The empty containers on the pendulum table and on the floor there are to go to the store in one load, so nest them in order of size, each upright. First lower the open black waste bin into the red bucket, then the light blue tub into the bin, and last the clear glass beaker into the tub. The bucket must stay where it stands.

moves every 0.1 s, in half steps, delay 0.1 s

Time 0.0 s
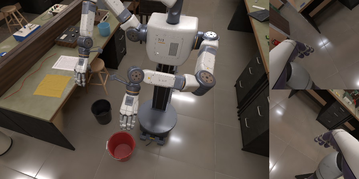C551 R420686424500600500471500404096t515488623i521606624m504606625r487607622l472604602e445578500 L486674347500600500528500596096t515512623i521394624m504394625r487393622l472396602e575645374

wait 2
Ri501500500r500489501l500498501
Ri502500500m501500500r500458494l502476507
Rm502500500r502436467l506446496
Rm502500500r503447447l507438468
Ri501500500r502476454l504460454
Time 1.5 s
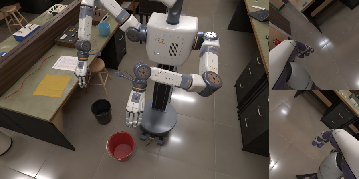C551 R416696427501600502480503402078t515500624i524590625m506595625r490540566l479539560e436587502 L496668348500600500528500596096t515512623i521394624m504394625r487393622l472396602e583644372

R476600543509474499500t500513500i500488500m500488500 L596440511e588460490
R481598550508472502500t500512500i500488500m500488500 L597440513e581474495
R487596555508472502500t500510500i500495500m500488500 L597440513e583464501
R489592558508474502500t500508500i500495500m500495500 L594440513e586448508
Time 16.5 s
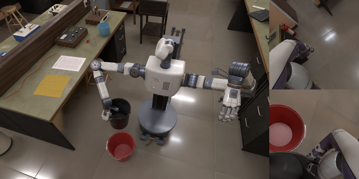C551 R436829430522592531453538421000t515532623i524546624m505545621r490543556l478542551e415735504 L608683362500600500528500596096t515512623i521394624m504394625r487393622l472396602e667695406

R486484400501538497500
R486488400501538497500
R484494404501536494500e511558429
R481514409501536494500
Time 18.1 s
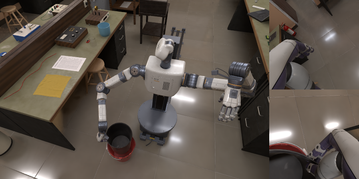C551 R429850389539591513419541457000t516531624i524546624m505544619r490543556l478542551e424771473 L608683362500600500528500596096t515512623i521394624m504394625r487393622l472396602e667695406

R497588507497502495500
R496596505495502496500e526536489
R498594504e529536482
R499590503e534538476
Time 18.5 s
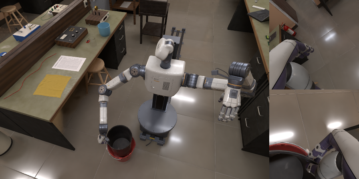C551 R428866390541591510420541457000t516531624i524546624m505544619r490543556l478542551e429777472 L608683362500600500528500596096t515512623i521394624m504394625r487393622l472396602e667695406

R500588500e543538470
R502588499t503537482i494487493e547538462
R502586499500500500500e552536459
R503584501497500502500e556538458
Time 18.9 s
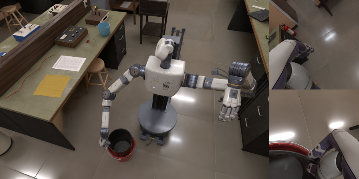C551 R428886390541591509420541457000t516531624i524546624m505544619r490543556l478542551e437786465 L608683362500600500528500596096t515512623i521394624m504394625r487393622l472396602e667695406

R504562502494502512500e542528480
R506538505489502522500e522520507
R508518504485500527500t504536483i494488494e509516523
R509512503485500527500e511518526
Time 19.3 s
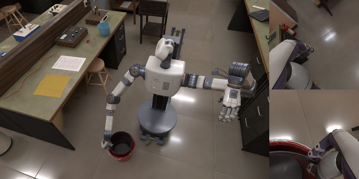C551 R428900390533594505416531455000t515531623i524545624m505544619r490543556l478542551e446792461 L608683362500600500528500596096t515512623i521394624m504394625r487393622l472396602e667695406

R509510503487500526500e518522522
R509510503489500530500e526524516
R511512502490500531500e531524510
R508512502488500532500t503532486m498483485e534524503
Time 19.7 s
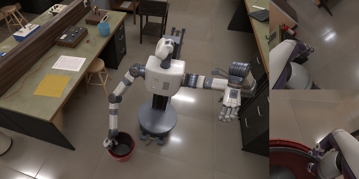C551 R429902391512599496412509453000t515533623i524546624m505543619r490543556l478542551e450796465 L608683362500600500528500596096t515512623i521394624m504394625r487393622l472396602e667695406

R507510503492500523500t501515496i497494498m499491494
Rt500499500i500501500m500501500
R501500502t500497500i500502500m500503500
Rt500495500i501505501m500504500
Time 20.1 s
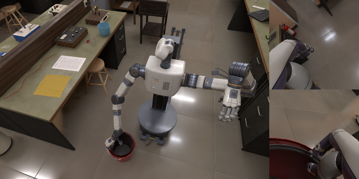C551 R430904390497599491412493453000t515532624i524548625m505544620r490543556l478542551e455800465 L608683362500600500528500596096t515512623i521394624m504394625r487393622l472396602e667695406

Rt500495500i500512500m500510502r500499502l500499501
Rt500498501i499513500m501514505r500498506l501498505
Rt500503501m501516506r500499504l500498504
Rt500505501i499504500m501515505r500497504l501498506
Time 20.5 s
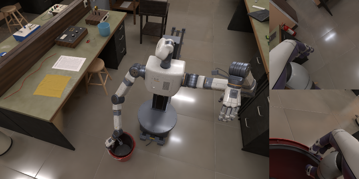C551 R430904390496599490412492453013t515527624i525558625m506553621r490542558l478541552e455800466 L608683362500600500528500596096t515512623i521394624m504394625r487393622l472396602e668695406

R498500501m501513503r500498504
R501500502i500498500m500511503l501499504
R502498503i500497500
R504498502r500500502
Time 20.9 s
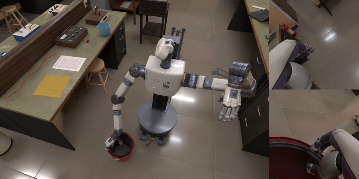C551 R430904391496599491412492453017t515532625i524564626m507564625r490539563l479539558e454800466 L608683362500600500528500596096t515512623i521394624m504394625r487393622l472396602e668695406

R504494502i499495499m500504502
R503492501i499494499r500501501
R503492501i499493498m500500501r500501501
Ri499494498m500498500
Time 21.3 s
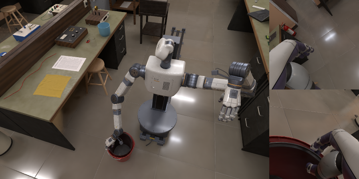C551 R431903391496599491412492453019t515532625i524564626m506568627r490540565l479539559e453799467 L608683362500600500528500596096t515512623i521394624m504394625r487393622l472396602e667695406

Ri499494498m500495499
Rm500495499
Rm500496498
Ri499497499m500497499
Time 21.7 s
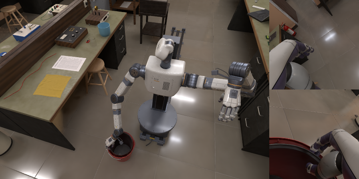C551 R431902391496600491412492453015t515532625i524560625m506564627r490540566l479539559e453799468 L608683362500600500528500596096t515512623i521394624m504394625r487393622l472396602e667695406

R500494500
R498484501501500502500i499498499
R497470502
R499448503504500502500
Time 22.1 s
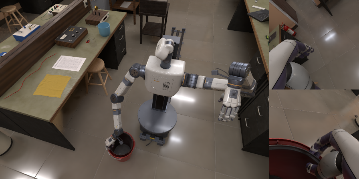C551 R431901391496600491412492453014t515532625i523560625m506561626r490540566l479539559e452799468 L608683362500600500528500596096t515512623i521394624m504394625r487393622l472396602e667695406

R501434502507500503500i500499500
R497428499507500503500i501502501
R491424497505502504500t500492500i501511501m500508500e456468514
R477416494504506502500
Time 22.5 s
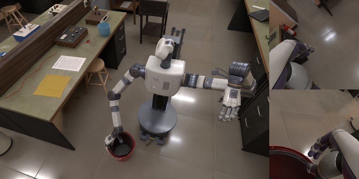C551 R431889392494600494412492453013t515532625i523559625m506561626r490540566l479539559e445795474 L608683362500600500528500596096t515512623i521394624m504394625r487393622l472396602e668695406

R462412495503510498500
R450408505502512496500
R445404516502512496500
R443404523501512497500e449442528
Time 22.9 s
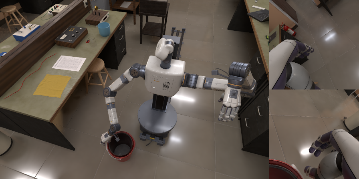C551 R424870391494600497409493458030t515524625i524569625m506569626r490540566l479539559e435786477 L608683362500600500528500596096t515512623i521394624m504394625r487393622l472396602e667695406

R442404521501512497500e452438526
R442404521502514499500
R442404521502514496500
R442404521502512496500
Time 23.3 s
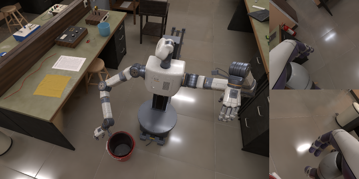C551 R412850396495600498406495467030t515524625i524569625m506569626r490540566l479539559e425774483 L608683362500600500528500596096t515512623i521394624m504394625r487393622l472396602e668695406

R442404521502512496500
R443406520501512497500
R442404521501514497500
R442404521501514497500
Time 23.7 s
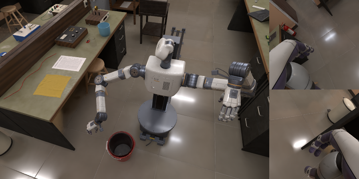C551 R400830401498600499403497476030t515524625i524569625m506569626r490540566l479539559e419762489 L608683362500600500528500596096t515512623i521394624m504394625r487393622l472396602e668695406

R442404521503514498500
R443406523503512498500e485444513
R442404521501512497500
R442404521501514497500
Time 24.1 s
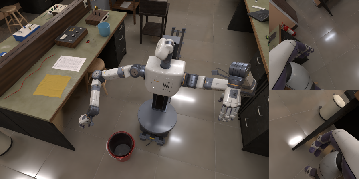C551 R388810405499600500401499485030t515524625i524569625m506569626r490540566l479539559e415751492 L608683362500600500528500596096t515512623i521394624m504394625r487393622l472396602e668695406

R443404520501514497500
R443404523501512497500
R443404523501512497500
R443404523501514497500
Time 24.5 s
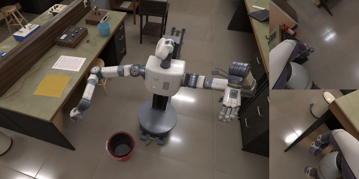C551 R376789410502600500400502495030t515524625i524569625m506569626r490540566l479539559e414743494 L608683362500600500528500596096t515512623i521394624m504394625r487393622l472396602e668695406

R443406520501514497500
R442404521499512498500
R442404521501512497500
R443406523501514497500
